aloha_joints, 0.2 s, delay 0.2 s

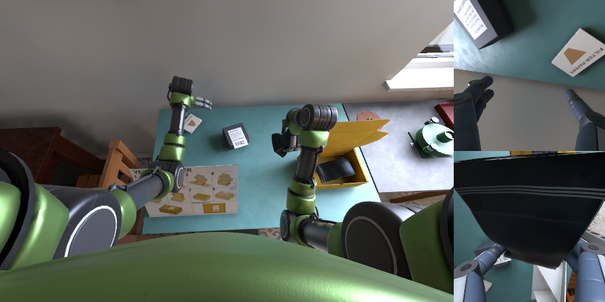R joints 2 1 131 9 -97 168, 461 -224 1052, -7 -3 -100, -97 -23 7, 66, tips 0 -42 146, 12 41 147, -12 42 147. L joints -2 22 84 -18 -85 -87, 686 181 958, 33 -39 -86, 16 92 -35, 116, tips 0 67 146, 12 -66 147, -12 -66 147. Torso joints 708. Base. Camera 95 3 1692, 43 2 -90, 5 -100 0
[-0.036, 0.391, 1.459, -0.316, -1.479, -1.525, 0.92, 0.000, 0.067, 0.146, 0.012, -0.066, 0.147, -0.012, -0.066, 0.147, 0.042, 0.023, 2.292, 0.151, -1.699, 2.934, 0.52, 0.000, -0.042, 0.146, 0.012, 0.041, 0.147, -0.012, 0.042, 0.147, 0.708, 0.000, 0.000, 0.000]

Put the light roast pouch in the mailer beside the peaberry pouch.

[-0.015, 0.440, 1.179, -0.562, -1.193, -1.926, 0.92, 0.000, 0.066, 0.146, 0.012, -0.065, 0.147, -0.012, -0.065, 0.147, 0.526, -0.104, 2.390, 0.553, -1.828, 2.820, 0.49, 0.000, -0.039, 0.146, 0.012, 0.040, 0.147, -0.012, 0.039, 0.147, 0.708, 0.000, 0.000, 0.000]
